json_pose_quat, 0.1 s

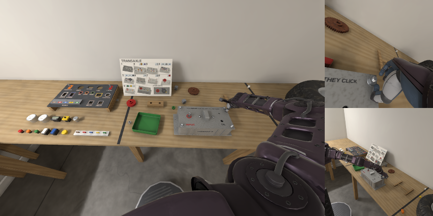R 416 -604 96, -1 0 -100, 60 -80 0, 14, tips 13 21 90, 14 58 91, 5 37 63, -8 34 56, -18 33 50. Base. Head -20 50. Camera 122 -30 671, 60 -22 -77, -34 -94 0
{"arm": {"position": [0.416, -0.604, 0.096], "rotation": [0.000, 0.949, 0.314, -0.003], "gripper": 0.014, "thumb": [0.013, 0.021, 0.090], "index": [0.014, 0.058, 0.091], "middle": [0.005, 0.037, 0.063], "ring": [-0.008, 0.034, 0.056], "little": [-0.018, 0.033, 0.050]}, "base": [0.000, 0.000, 0.000], "head": [-0.349, 0.873]}

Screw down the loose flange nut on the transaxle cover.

{"arm": {"position": [0.422, -0.599, 0.096], "rotation": [0.001, 0.949, 0.314, -0.002], "thumb": [0.014, 0.021, 0.090], "index": [0.014, 0.058, 0.092]}}
